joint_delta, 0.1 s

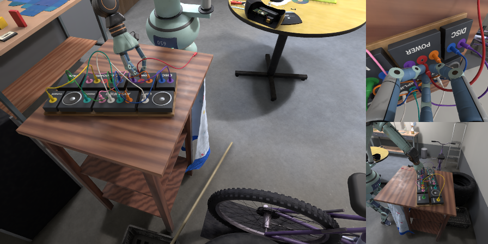R joints 3 23 101 39 40 -91, 538 75 952, 24 39 -89, 45 77 45, 6, tips 0 -12 145, 11 6 145, -8 2 145. Torso joints 244. Base. Camera 1146 456 1478, -60 -21 -77, -27 96 -5

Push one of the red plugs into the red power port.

R500500500500500500494t500510495i484491490m516494490 B500500500
